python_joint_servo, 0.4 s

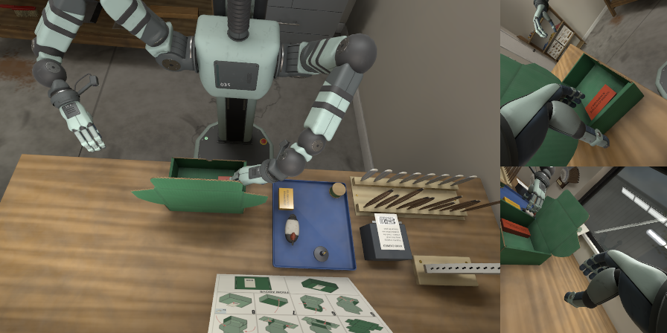R joints 170 23 -60 115 -70 -25 -54, 408 -376 1032, 34 25 -91, 75 51 42, 46, tips 13 10 104, 17 69 105, 4 68 106, -10 69 102. L joints 142 16 22 100 -15 -40 -71, 475 56 945, 0 0 -100, -1 100 0, 77, tips 13 6 105, 18 -84 105, 3 -84 106, -11 -84 102. Torso joints 629. Base. Camera 759 14 1687, -41 6 -91, -3 100 7
right.servo_j([2.965, 0.402, -1.051, 1.999, -1.230, -0.429, -0.951])
right.gripper.move(0.046)
right.move_thumb(0.013, 0.010, 0.104)
right.move_index(0.017, 0.069, 0.105)
right.move_middle(0.004, 0.068, 0.106)
right.move_ring(-0.010, 0.069, 0.102)
left.servo_j([2.486, 0.271, 0.378, 1.746, -0.270, -0.701, -1.239])
left.gripper.move(0.077)
left.move_thumb(0.013, 0.006, 0.105)
left.move_index(0.018, -0.084, 0.105)
left.move_middle(0.003, -0.084, 0.106)
left.move_ring(-0.011, -0.084, 0.102)
torso.move(0.629)
base.move(0.000, 0.000, 0.000)

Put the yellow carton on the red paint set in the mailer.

right.servo_j([2.963, 0.405, -1.049, 1.995, -1.229, -0.429, -0.949])
right.move_index(0.018, 0.068, 0.106)
left.servo_j([2.526, 0.437, 0.146, 1.709, -0.320, -0.874, -1.446])
left.gripper.move(0.079)
left.move_thumb(0.013, 0.007, 0.105)
left.move_index(0.018, -0.085, 0.105)
left.move_middle(0.003, -0.085, 0.106)
left.move_ring(-0.010, -0.085, 0.102)
